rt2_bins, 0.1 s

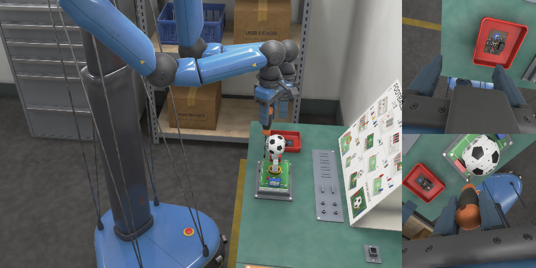R 421 208 211, 0 0 -100, 10 -100 0, 33. L 342 408 116, 0 0 -100, 59 -81 0, 84. Base. Camera 1123 -775 1045, -57 56 -60, 72 70 -3

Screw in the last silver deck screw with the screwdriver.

0 128 128 126 128 128 84 255 128 128 128 128 128 128 27 128 128 128
